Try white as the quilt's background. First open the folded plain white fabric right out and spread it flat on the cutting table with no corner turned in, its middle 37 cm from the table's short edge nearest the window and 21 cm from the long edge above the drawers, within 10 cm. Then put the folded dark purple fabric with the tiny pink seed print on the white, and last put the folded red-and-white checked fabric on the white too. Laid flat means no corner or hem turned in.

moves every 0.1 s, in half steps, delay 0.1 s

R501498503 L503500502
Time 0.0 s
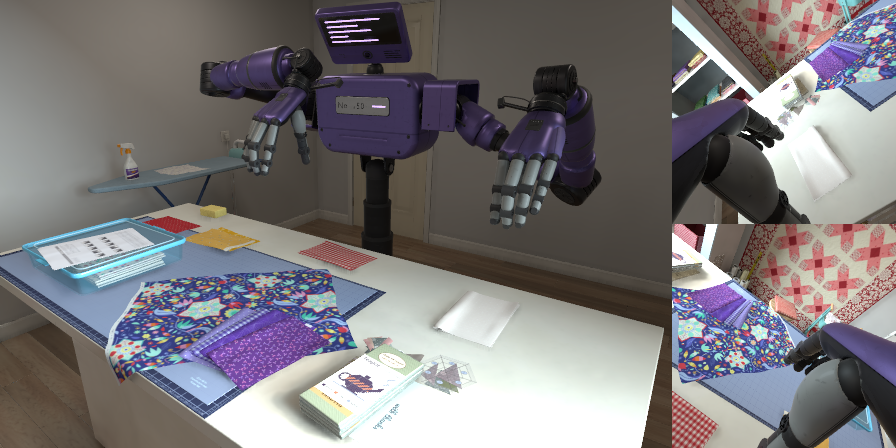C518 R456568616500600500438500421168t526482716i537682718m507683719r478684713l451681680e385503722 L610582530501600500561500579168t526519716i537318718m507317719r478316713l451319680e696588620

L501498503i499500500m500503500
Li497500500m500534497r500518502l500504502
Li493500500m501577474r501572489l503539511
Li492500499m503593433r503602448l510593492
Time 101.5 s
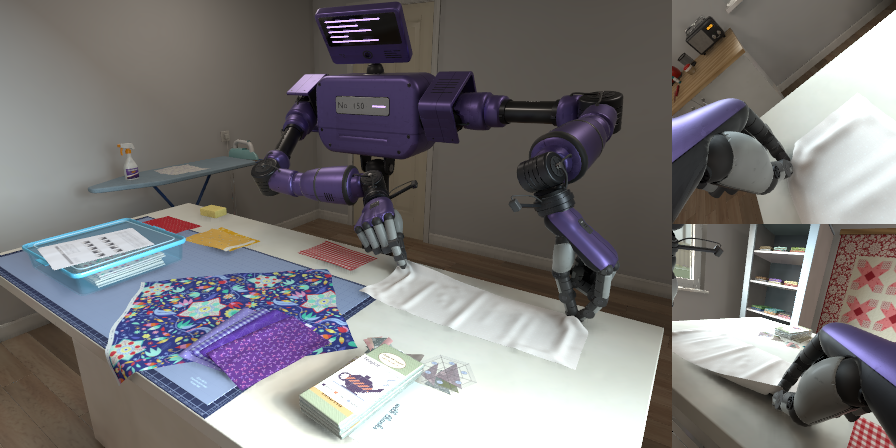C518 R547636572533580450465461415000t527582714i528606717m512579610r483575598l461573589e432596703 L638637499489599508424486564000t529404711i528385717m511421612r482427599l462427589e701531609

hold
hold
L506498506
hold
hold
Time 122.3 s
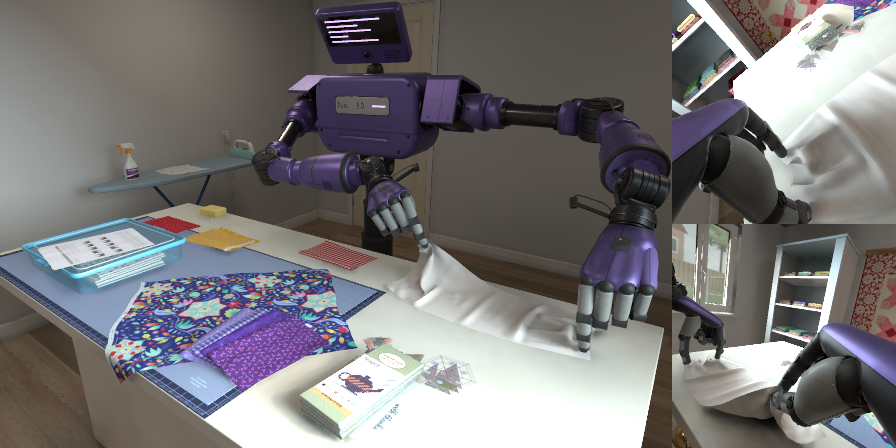C518 R559616560543575451480455413000t527582714i528606717m512579610r483575598l461573589e435584696 L641638475499600500563501578058t528476719i527361722m511424621r483430609l463430598e704537613

L534508489497500501500t498491498i499508498m500500495r500499495l500499496
L534506489t498493499i499507498m500500495r500499495l500499496
L530504491m500499495r500499495l500499496
L518504498t499504500i500497500m500500507r500500506l501502505
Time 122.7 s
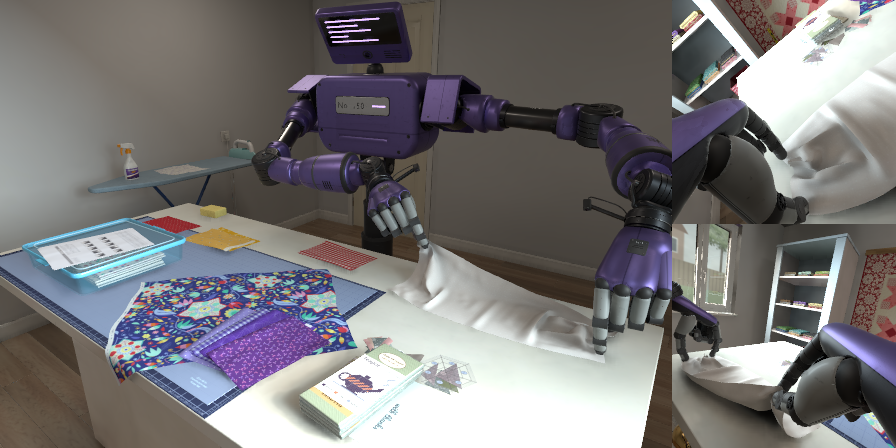C518 R559616560543576451480455413000t527582714i528606717m512579610r483575598l461573589e435584696 L647638472499600500563501578049t527470717i527366719m511424614r483429602l462429593e703541612

Lt499515500i500489500m500500511r500501508l500502506
Lt498526500i500481501m500500511
Lt499535499i500476500m499499509r500500504l500501503
Lt500534497i500480500r500500504l501500503
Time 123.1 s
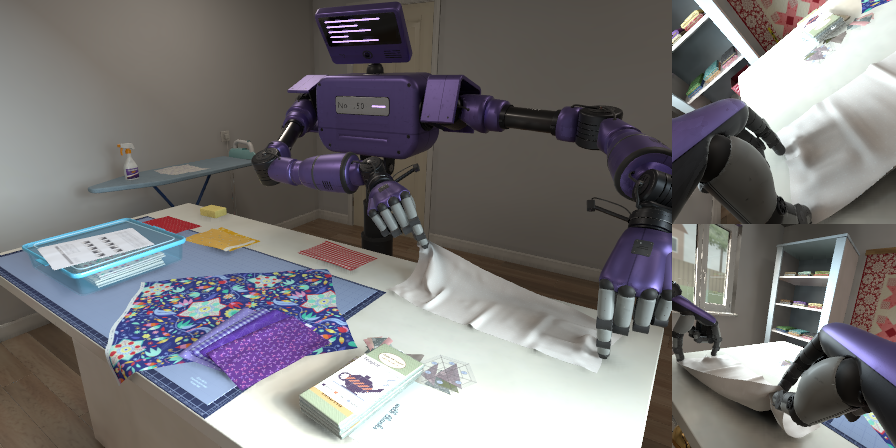C518 R559616560543576451480455413000t527582714i528606717m512579610r483575598l461573589e435584696 L648638471499600500563501578076t526489718i526349720m511424625r483430609l462431598e703542611

Lt500524497i500487499l501500503
Lt500509499i500493500m500500501r499500504l501500503
Lt500491502i500496500l500500503
Lt500486503i500501500l500501502
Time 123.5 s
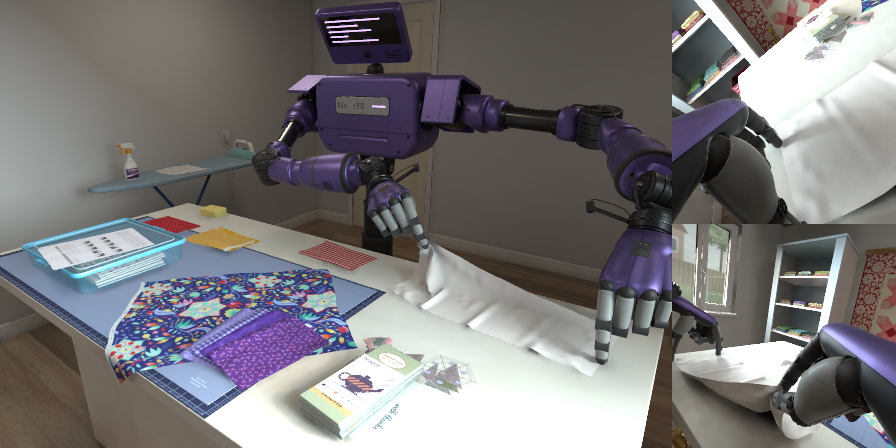C518 R559616560543576451480455413000t527582714i528606717m512579610r483575598l461573589e435584696 L648639471499600499563501578113t526517715i526331719m510423630r483430614l463431603e703542611

Lr500500501
Lt500493501
Lt500495500
Lt501495500
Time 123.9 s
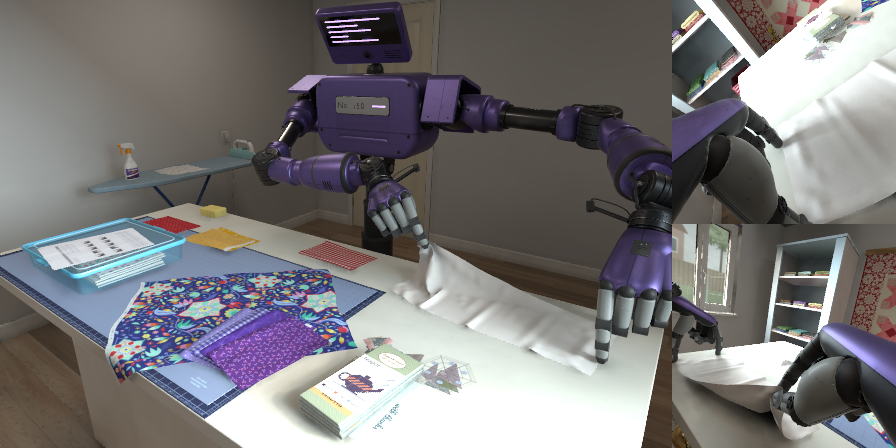C518 R559616560543576451480455413000t527582714i528606717m512579610r483575598l461573589e435584696 L648639471500600499563501578100t526505718i526333719m510424630r483430616l462432604e703542611

hold
hold
hold
L499484504499502502500
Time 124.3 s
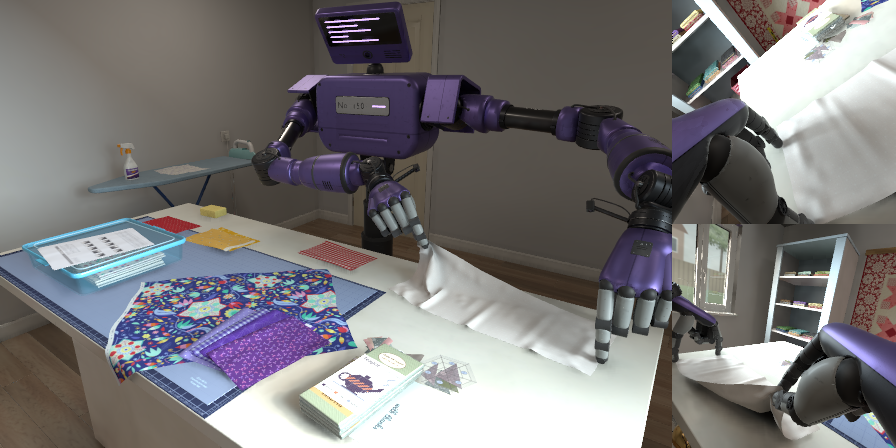C518 R559616560543576451480455413000t527582714i528606717m512579610r483575598l461573589e435584696 L648639471500600499563501578097t526502717i526333719m510424630r483430616l462432604e703542611

L491468503498504499500
L470468506498502499500t500501500
L449484509t500502500
L452508507
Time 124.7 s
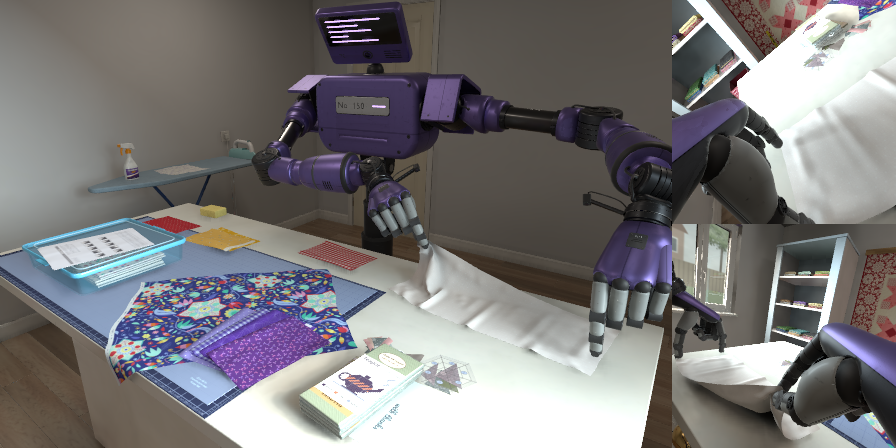C518 R559616560543576451480455413000t527582714i528606717m512579610r483575598l461573589e435584696 L643634471500600500564500577096t527501718i526333719m510424630r483430616l462432604e702542611

L468520505
L487516506
hold
hold
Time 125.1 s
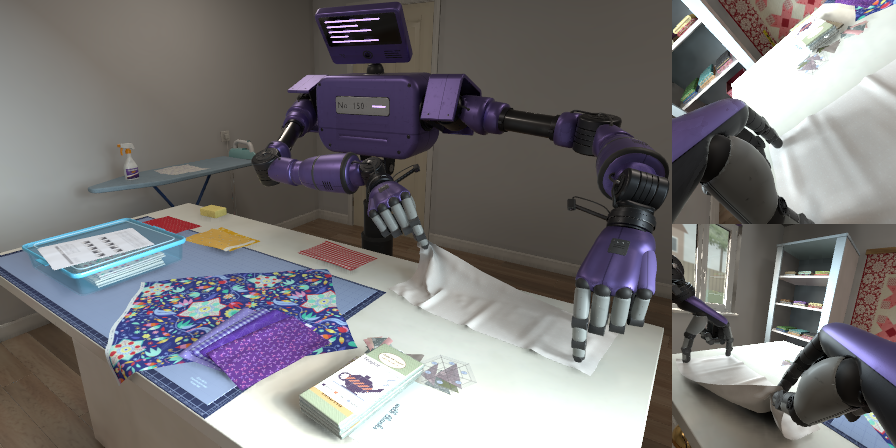C518 R559617560543576451480455413000t527582714i528606717m512579610r483575598l461573589e435584696 L636637471501600499564500577098t526503717i526333719m510424630r483430616l462432604e701547610

L506498506
hold
hold
L506498506
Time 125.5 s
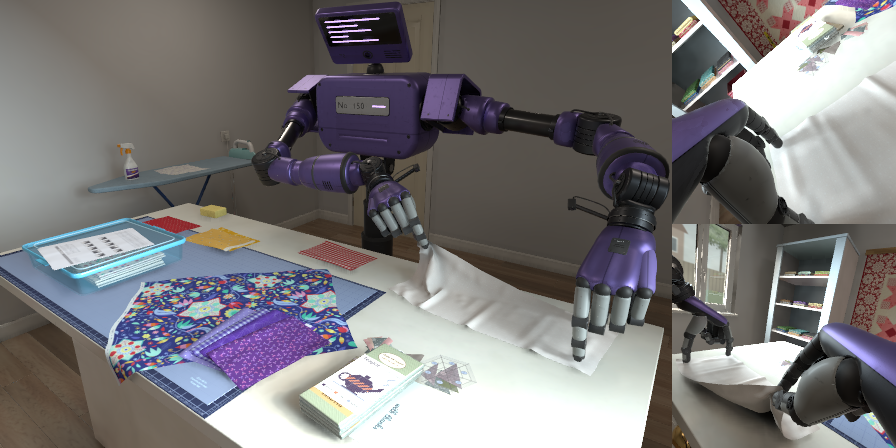C518 R559616560543576451480455413000t527582714i528606717m512579610r483575598l461573589e435584696 L636637471500600499564501577098t526503717i526333719m510424630r483430616l462432604e701546610

L505498508
hold
L506500506
hold
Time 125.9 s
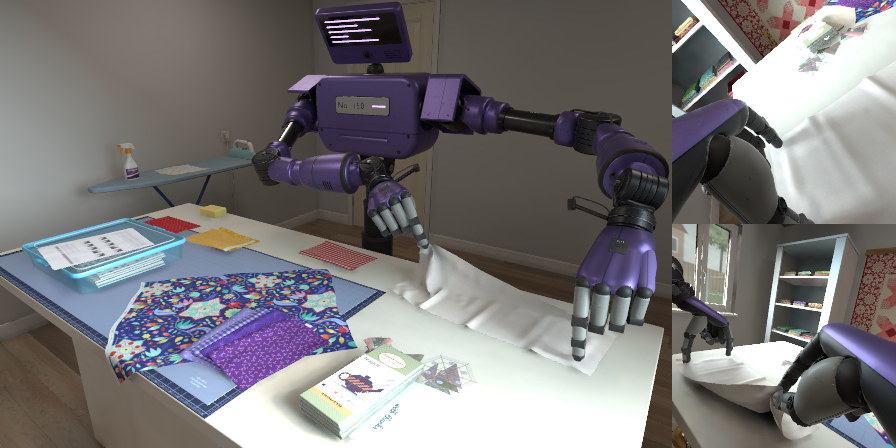C518 R559616560543576451480455413000t527582714i528606717m512579610r483575598l461573589e435584696 L636637471500600499564501577098t526503717i526333719m510424630r483430616l462432604e701546610

hold
L506500506
L506504506
L506508506
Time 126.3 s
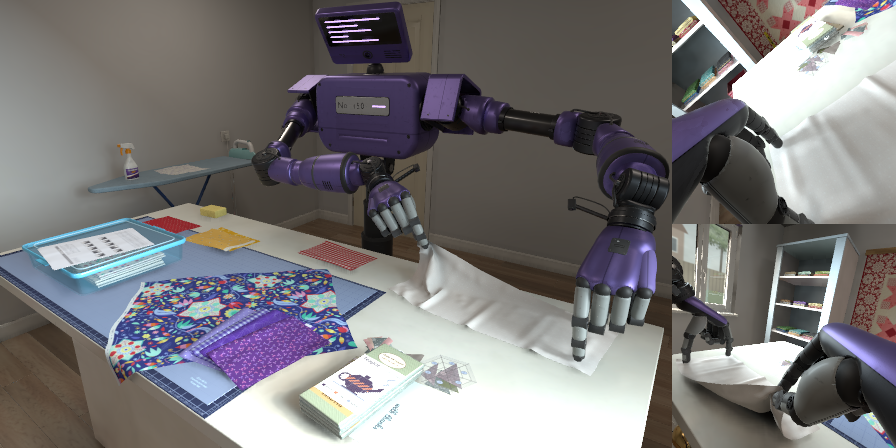C518 R559616560543576451480455413000t527582714i528606717m512579610r483575598l461573589e435584696 L637637471500600499564501577098t526503717i526333719m510424630r483430616l462432604e701546610

L504508505
L504508505
R501498503 L503498507
hold
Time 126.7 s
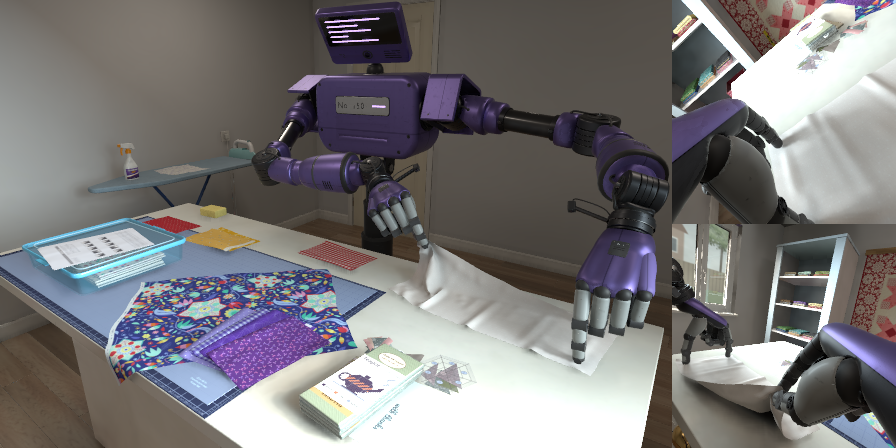C518 R559616560543576451480455413000t527582714i528606717m512579610r483575598l461573589e435584696 L637639471500600500564500577098t526503717i526333719m510424630r483430616l462432604e701547610

hold
hold
hold
hold
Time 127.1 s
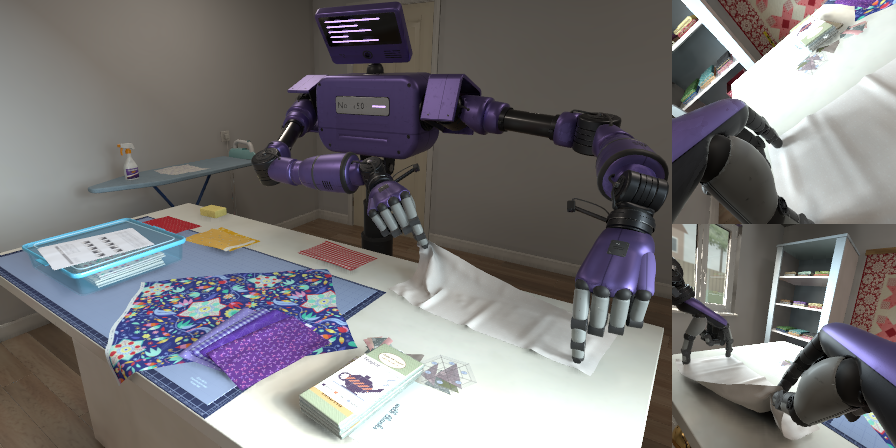C518 R559616560543576451480455413000t527582714i528606717m512579610r483575598l461573589e435584696 L636638471500600499564501577098t526503717i526333719m510424630r483430616l462432604e701547610

hold
hold
L506502506
L507504504
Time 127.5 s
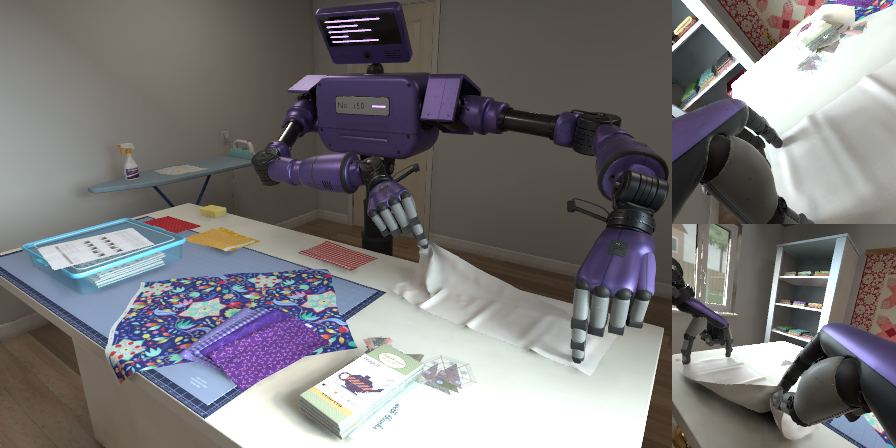C518 R559616560543576451480455413000t527582714i528606717m512579610r483575598l461573589e435584696 L636638471500600499564501577098t526503717i526333719m510424630r483430616l462432604e701547610

L506506506
L504508505
hold
Lt499500500
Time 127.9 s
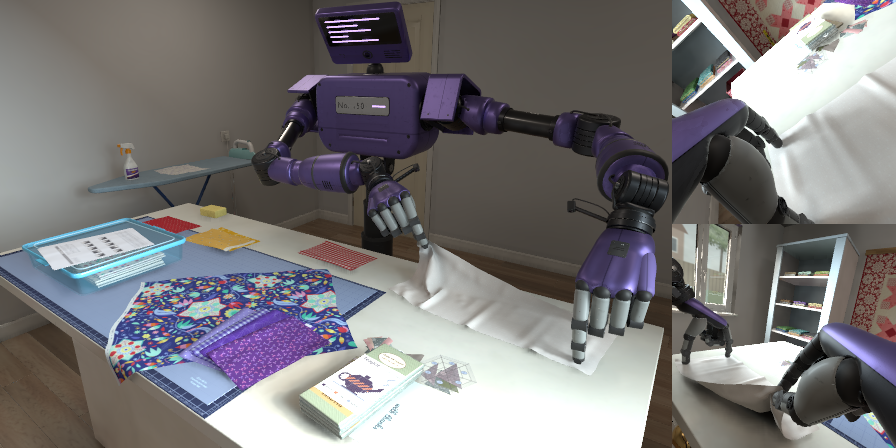C518 R559616560543576451480455413000t527582714i528606717m512579610r483575598l461573589e435584696 L637639471500600500564500577098t527503717i526333719m510424630r483430616l462432604e700547610

hold
hold
hold
R511502498 L509506497i500501500
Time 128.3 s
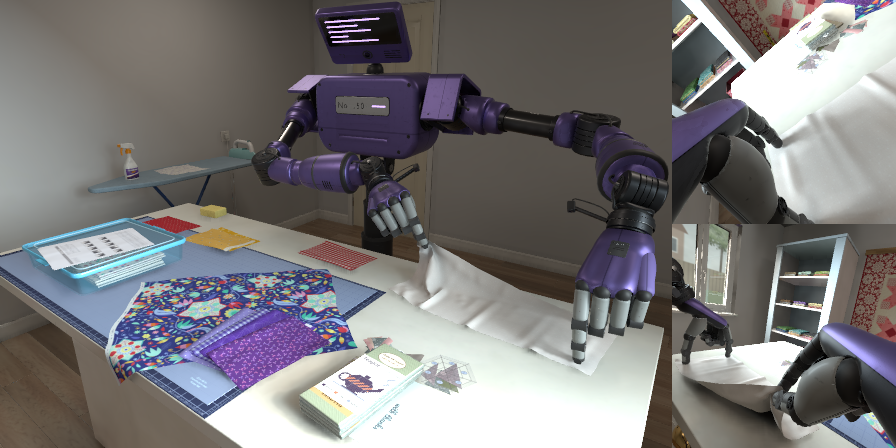C518 R559616560543576451480455413000t527582714i528606717m512579610r483575598l461573589e435584696 L637639471500600499564500577098t526503717i526333719m510424630r483430616l462432604e700547610

R520506491 L517506489t499499501
R525508490501498503500 L520506484
R524506492 L521506483
R520506494 L518506483
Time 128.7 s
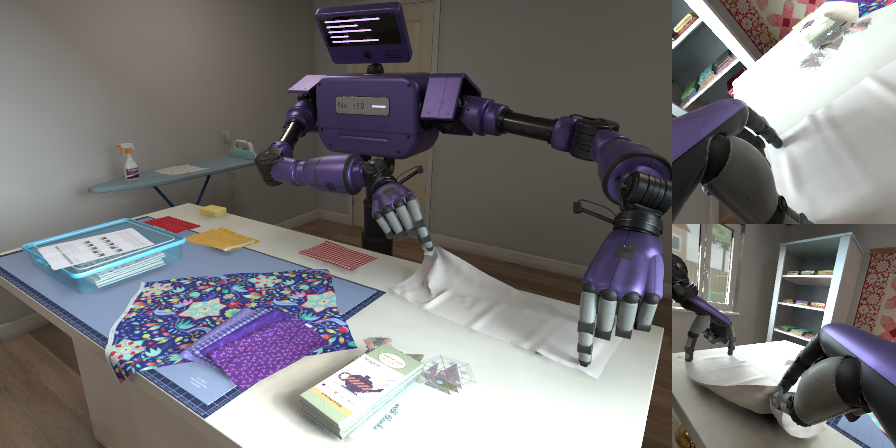C518 R563618558543576452481455412000t527582714i528606717m512579610r483575598l461573589e438584695 L639639468500600500564500577099t526504718i526334719m510424630r483430616l462432604e699551608

R519510496e515500495 L517506485
R522514500499498502500e512500496 L513506487t499497500i500500501
R519518508499496504500 L512506493
R512524515499496504500
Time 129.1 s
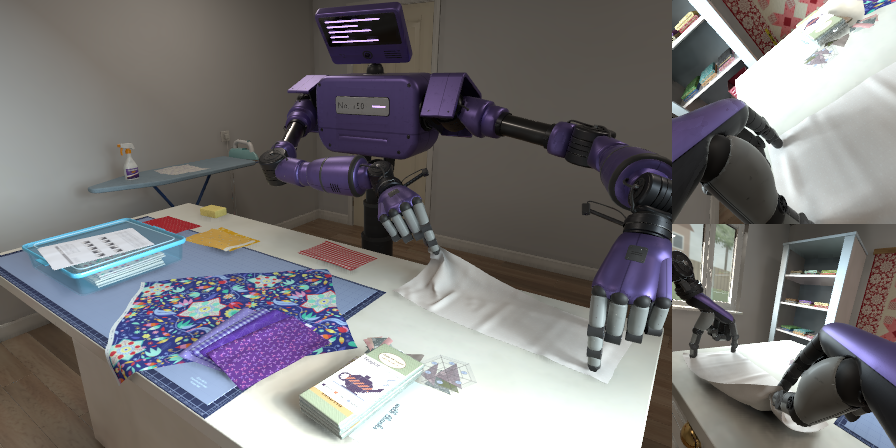C518 R567621558543577452483455412000t527582714i528606717m512579610r483575598l461573589e442584694 L642639464500600500564500577099t526503718i526334720m510424630r483430616l462432604e695556606

R509526520499498504500
R509528520501498503500
R508528517501496503500e495506504
R505530515501496503500e494506506 Li500500499
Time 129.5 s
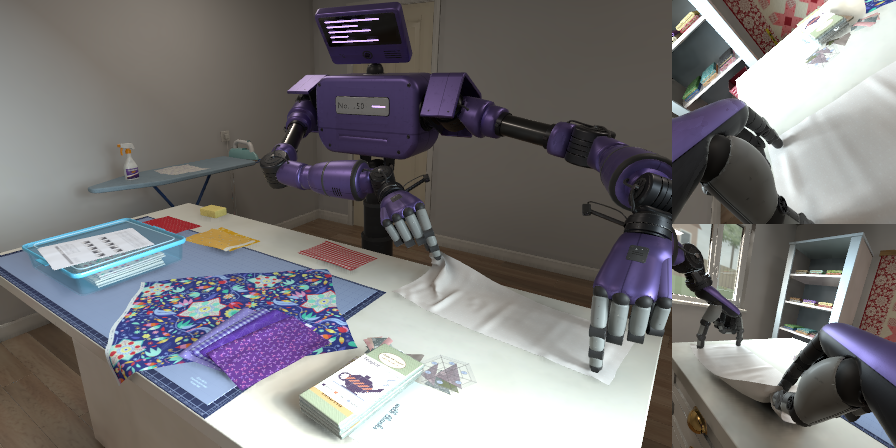C518 R569626561542578453486455412000t527582714i528606717m512579610r483575598l461573589e443587695 L642639464500600500564500577098t526503718i526333720m510424630r483430616l462432604e695556606

R504528512501496503500e500524512
R504528512501496503500e505542518 Lt500498499
R505526510501496503500e503534517
R503514507499498502500
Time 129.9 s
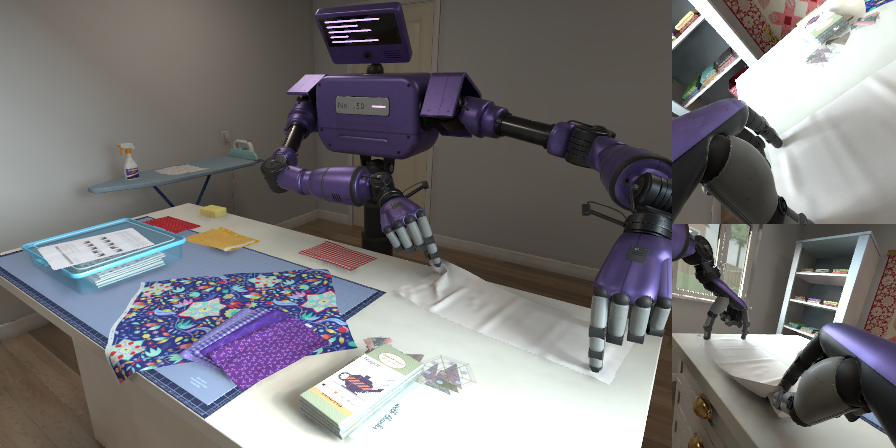C518 R569633564541579455489455412000t527582714i528606717m512579610r483575598l461573589e443592697 L642639464500600500564500577098t526503717i526333719m510424630r483430616l462432604e695556606

R502504504
Lt500498501
hold
L503502502
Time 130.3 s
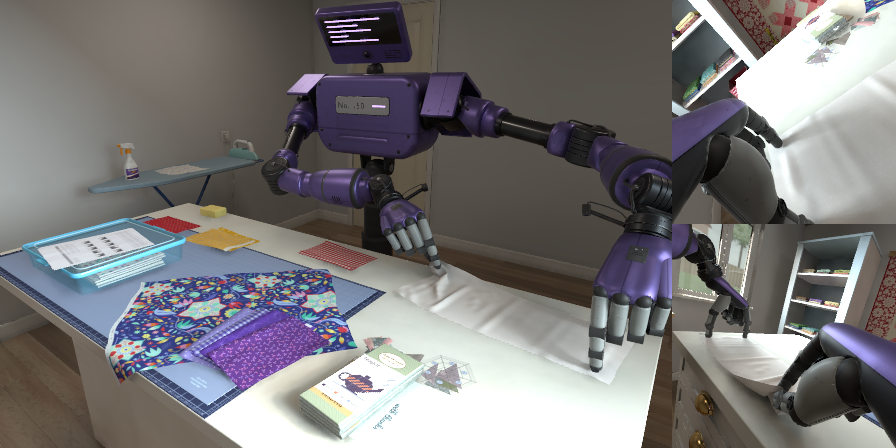C518 R570634564541579454490454412000t527582714i528606717m512579610r483575598l461573589e443594698 L642639464500600499564500577098t526502717i526333719m510424630r483430616l462432604e695555606

L505478503i500501501
L504454505
L506454506t500501500
hold
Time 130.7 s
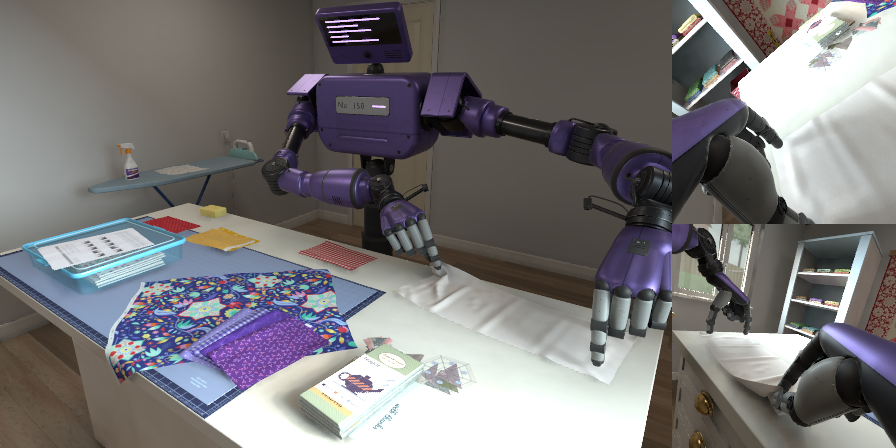C518 R570634564541579455490454412000t527582714i528606717m512579610r483575598l461573589e443594698 L642633464500600499564501577096t526501718i526334720m510424630r483430616l462432604e696554606

hold
Lt500501500
hold
hold
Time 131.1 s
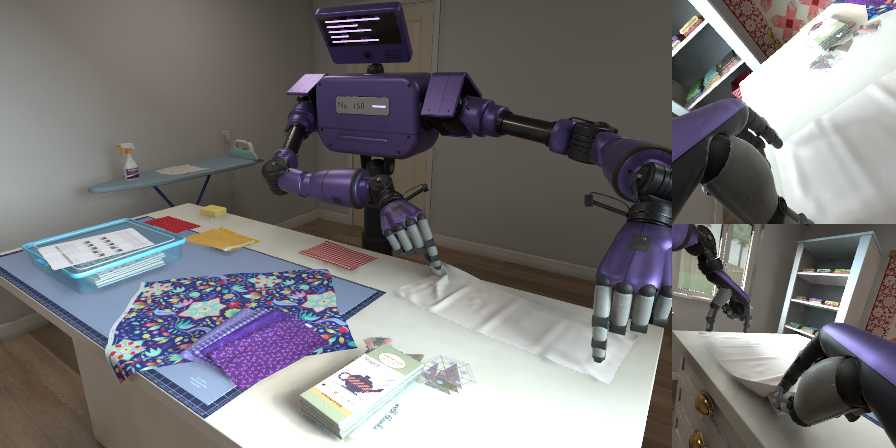C518 R570634564541579455490454412000t527582714i528606717m512579610r483575598l461573589e443594698 L642633464500600499564501577097t526503718i526334720m510424630r483430616l462432604e696553606

Li500499499
L490492515500506500500t500492500i500505499
L460474536500520500500t500488500i500510500
L433454554498532499500t500488500i500513500
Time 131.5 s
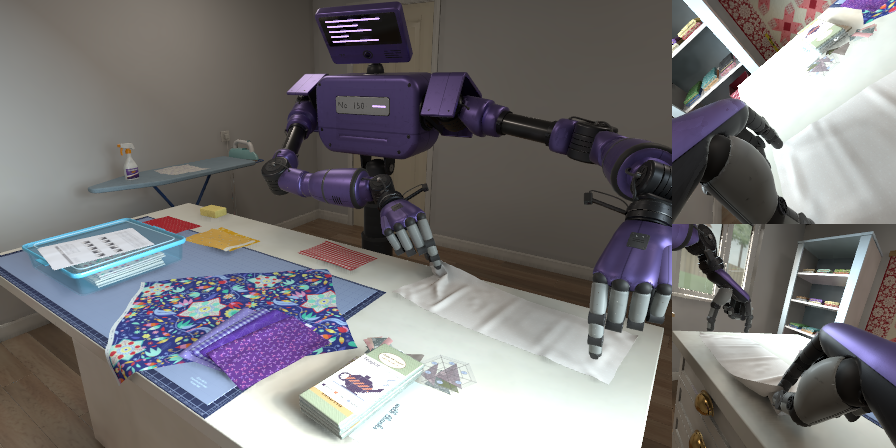C518 R570634564541579454490454412000t527582714i528606717m512579610r483575598l461573589e443594698 L640631465500600499567501574091t526498718i526337719m510424630r483430616l462432604e696552606

L426446562500534500500t500488500i500513500
L429450561502534501500t500489500i500512500
L430458559503536502500t500489500i500512500
L427468560503536502500t500490500i500512500
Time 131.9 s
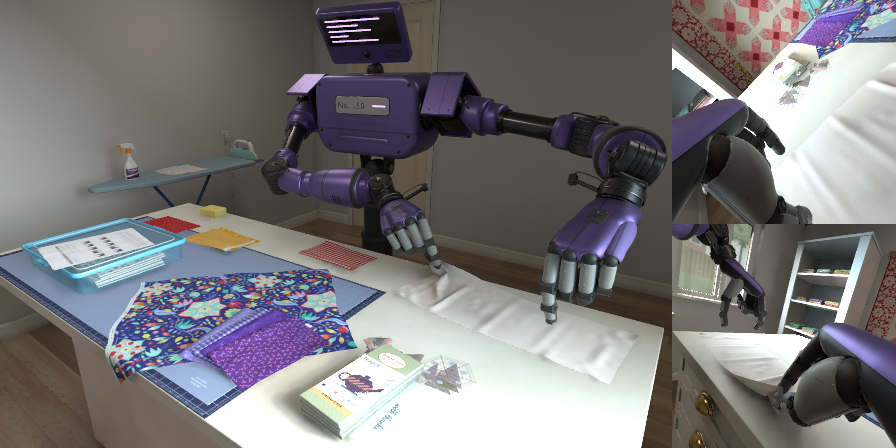C518 R570634564541579454490454412000t527582714i528606717m512579610r483575598l461573589e443594698 L623621477501600498584501555068t526483718i526354719m510424630r483430616l462432604e698549607

L427478560503536502500t500490500i500512500
L431490558503536502500t500491500i500512500
L431500558503536502500t500491500i500512500
L431506558503536502500t500491500i500512500
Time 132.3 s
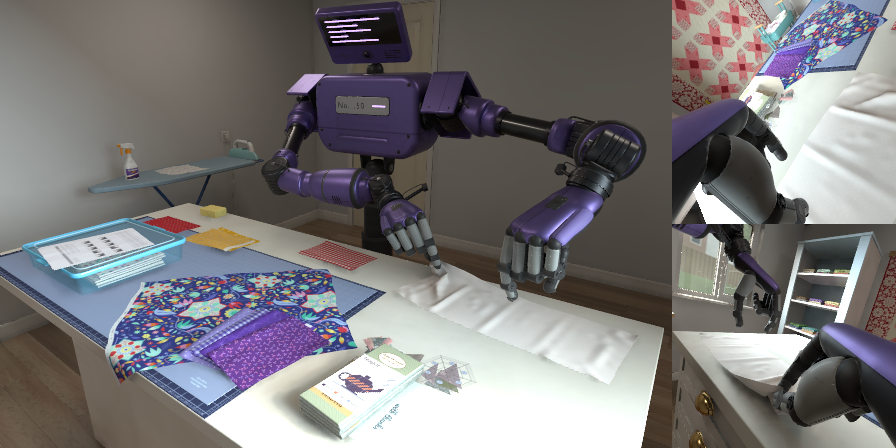C518 R570634564541579454490454412000t527582714i528606717m512579610r483575598l461573589e443594698 L607617489501600497595500530048t526471718i527370719m511424630r483430616l462432604e695552605

L430504559503536502500t500490500i500511500
L430504559503536502500t500490500i499505500
L430504559503536502500t500501500
L430506559503536502500t500494499i500509498m500500498r500500498l501500499
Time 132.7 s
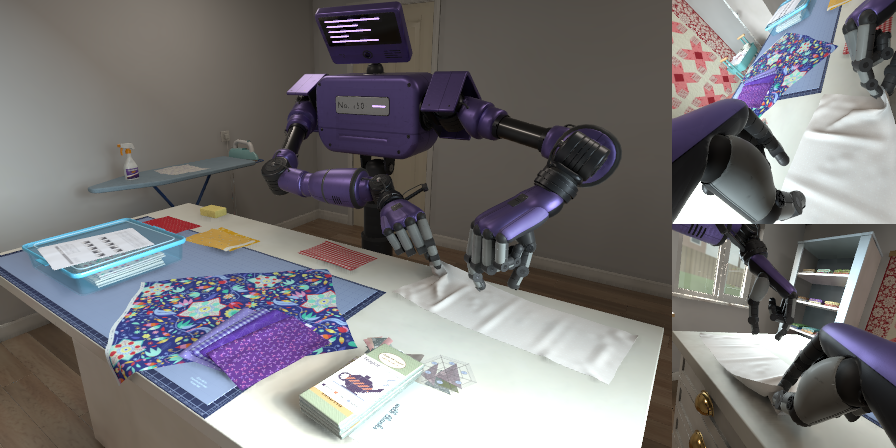C518 R570634564541579454490454412000t527582714i528606717m512579610r483575598l461573589e443594698 L591618501500600498600500503031t526459718i527380720m511424630r483430616l462432604e689559601

L428506558503536502500t500496500i500503500m500500501r500499500l501500500
L428506558503536499500t501491499i501506499m500500499r500500499l501500500
L428504558503536499500t501484497i502513497m499500496r500499496l500499496e404554454
L428504558502536501500t500499500i500501500m499500500r500500501l500500501
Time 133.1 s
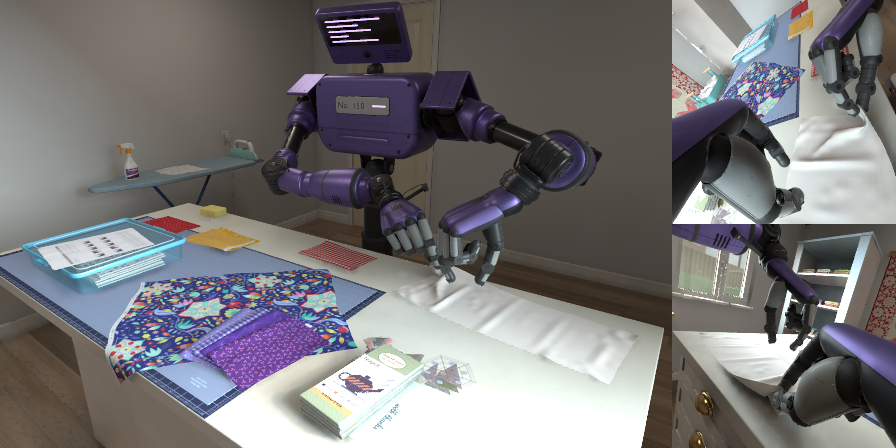C518 R570634564541579454490454412000t527582714i528606717m512579610r483575598l461573589e443594698 L575620513500600498597499476022t527453717i527386719m511424629r483430615l463432604e680565596

L430506557502536501500i499494501m499500503r500500502
L437512552503532499500i499491502
L450526544503524499500
L465538532503514502500i500498500m499500500
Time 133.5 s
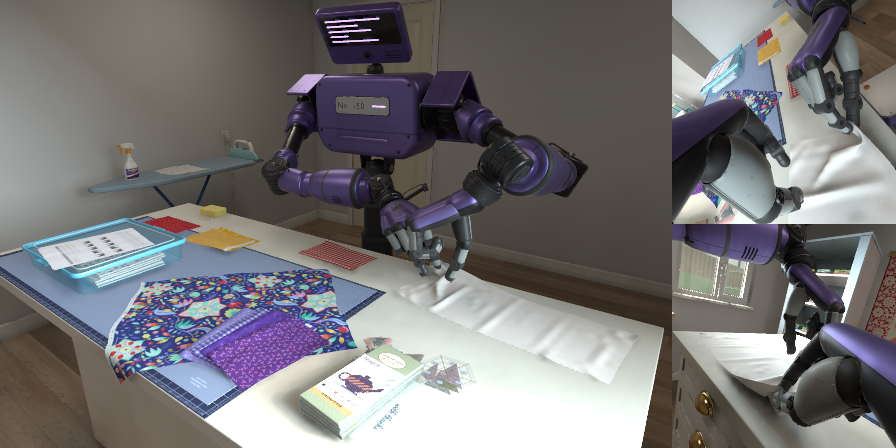C518 R570634564541579454490454412000t527582714i528606717m512579610r483575598l461573589e443594698 L560623524500600498588499452023t526453717i528384719m510424630r483430616l463432604e668572591

L480546523i500499500
L489550517
L491552518i500499500m499500499
L493540514i501499500m498500500
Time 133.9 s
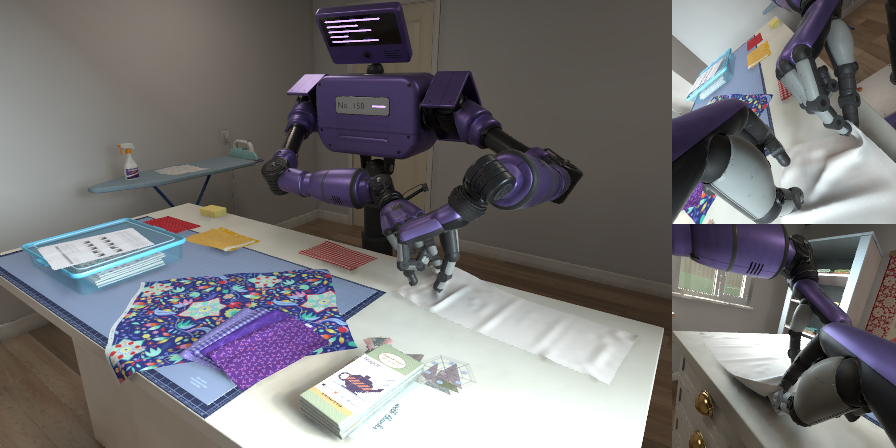C518 R570634564541579454490454412000t527582714i528606717m512579610r483575598l461573589e443594698 L556633529500600499585500448024t526454717i528383719m509424631r483430616l463432605e664577591

L499520509m498500500
Li501499500m498500500
Li501499500
Li501499500m498500500
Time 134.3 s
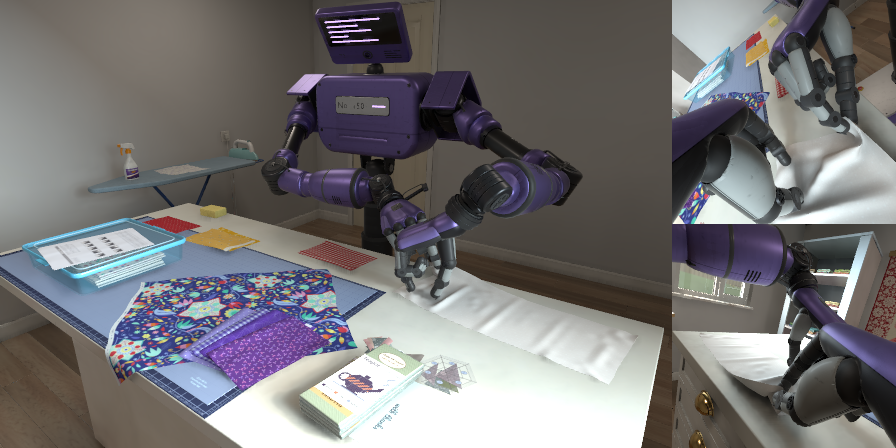C518 R570634564541579454490454412000t527582714i528606717m512579610r483575598l461573589e443594698 L555637530499600500586500448024t526454717i531383719m507424630r483430616l463432605e665579592

Li501499500
L502498501i501500500
Lm498500500
hold
L502498501i500499500
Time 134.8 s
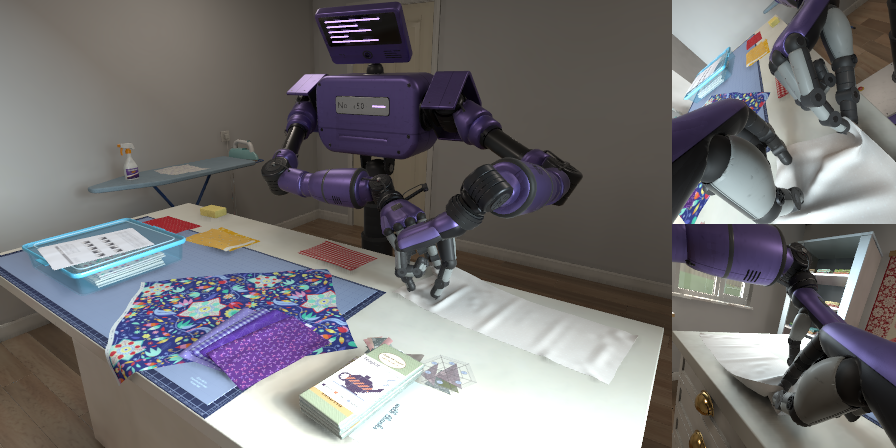C518 R570634564541579454490454412000t527582714i528606717m512579610r483575598l461573589e443594698 L555637530499600500586501448024t526454717i533383719m506424630r483430616l463432605e665579592

Li500499500m498500500
Li500499500
Li501500500
Lm498500500
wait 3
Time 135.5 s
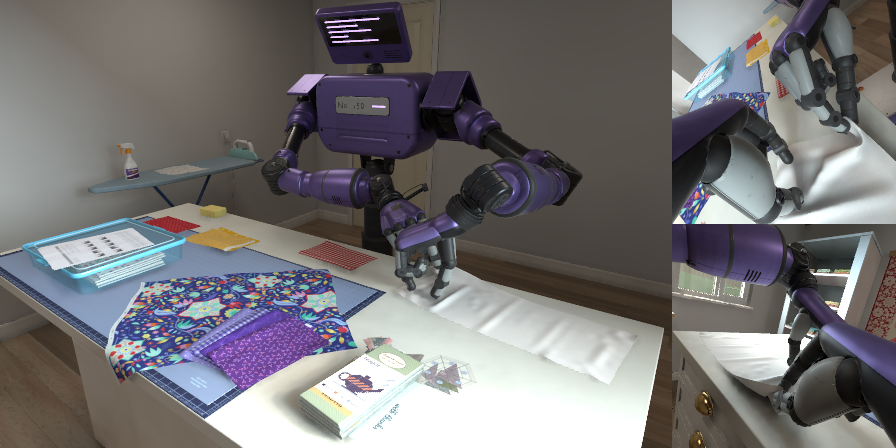C518 R570634564541579454490454412000t527582714i528606717m512579610r483575598l461573589e443594698 L555637530499600500586501448024t526454717i536382719m503424630r483430616l463432605e665579592

Lm499500500
hold
hold
hold
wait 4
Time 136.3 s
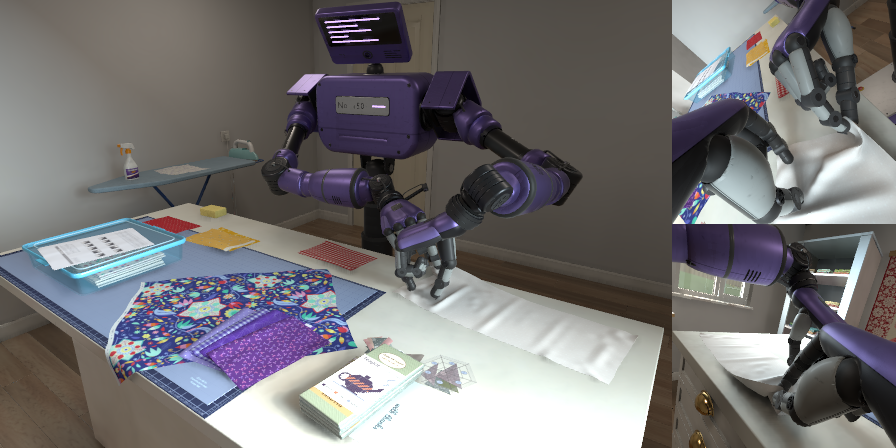C518 R570634564541579454490454412000t527582714i528606717m512579610r483575598l461573589e443594698 L555637530499600500586501448024t526454717i536382719m503424630r483430616l463432605e665579592

hold
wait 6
Lr499500500
hold
hold
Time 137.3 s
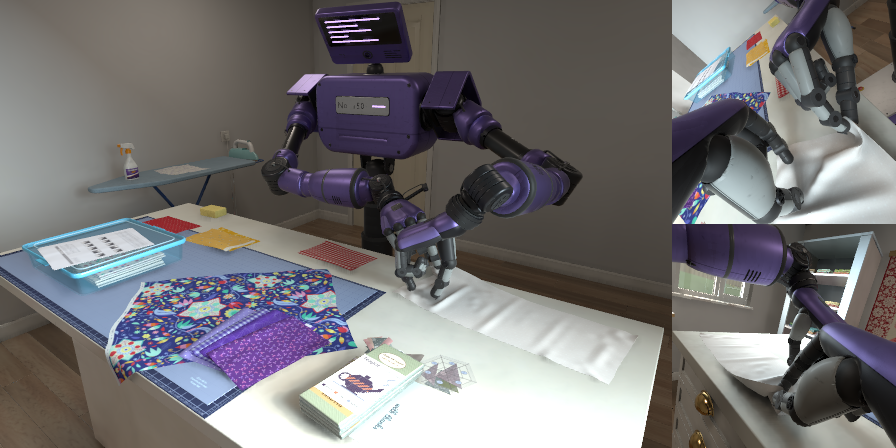C518 R570634564541579454490454412000t527582714i528606717m512579610r483575598l461573589e443594698 L555637530499600500586501448024t526454717i536382719m503424630r482430616l462432605e665579592

hold
hold
hold
hold
hold
Lr501500500
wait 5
L501500503
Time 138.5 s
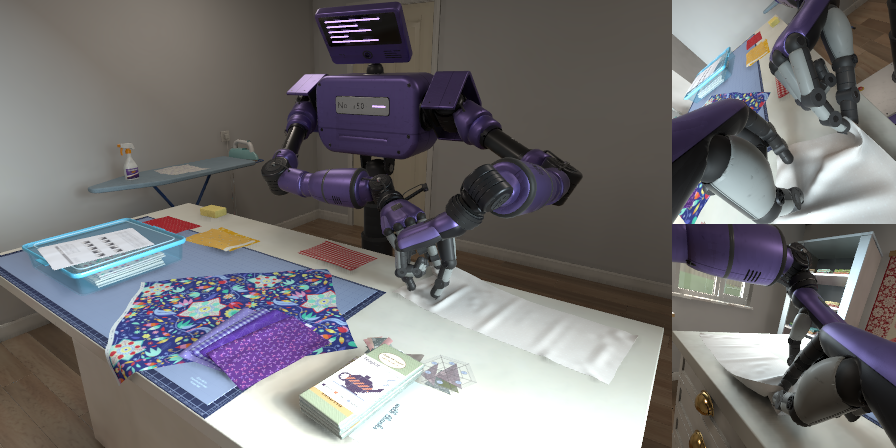C518 R570634564541579454490454412000t527582714i528606717m512579610r483575598l461573589e443594698 L555637530499600500586501448024t526454717i536382719m503424630r483430616l462432605e665579592

L501504503r499500500
L503506502
L503508502
L503506502i496497500m502499500
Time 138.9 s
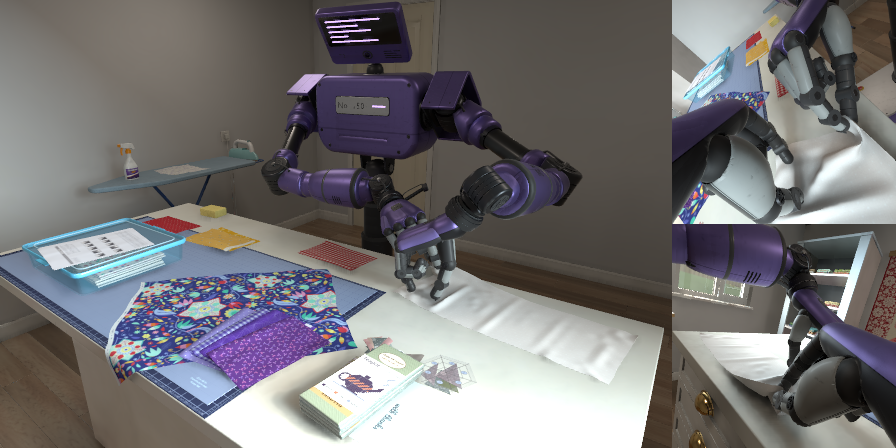C518 R570634564541579454490454412000t527582714i528606717m512579610r483575598l461573589e443594698 L555638530499600500586500448024t526454717i536382719m503424630r482430616l462432605e665579592

R501498503 L501498503i495498500m503499500
Li494498500m503499500r501500500
Lm503500501
Li497501500
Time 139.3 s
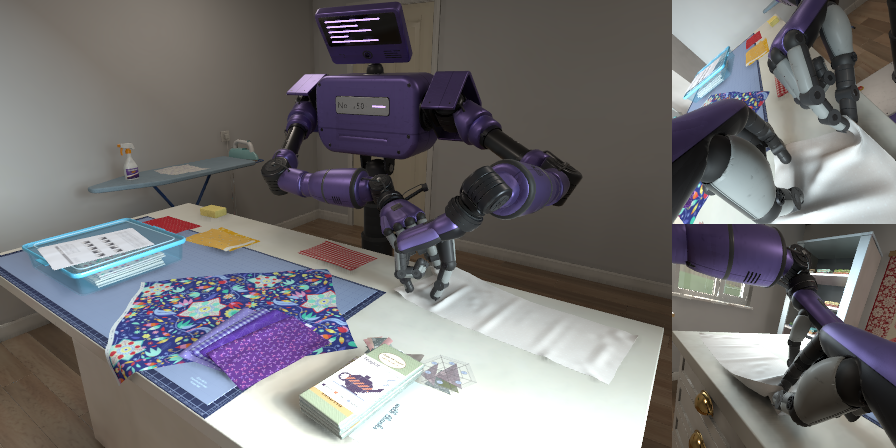C518 R570634564541579454490454412000t527582714i528606717m512579610r483575598l461573589e443594698 L555638530499600500586500448026t526454717i532379720m506424629r482430616l462432605e665579592

Li497502500m502499501
Lt500495499i498503499m501499500r500500499l501500499
Lt501484497i500515497m501499496r500500495l501499496
L502498501t502474493i502524493m501501494l501499495
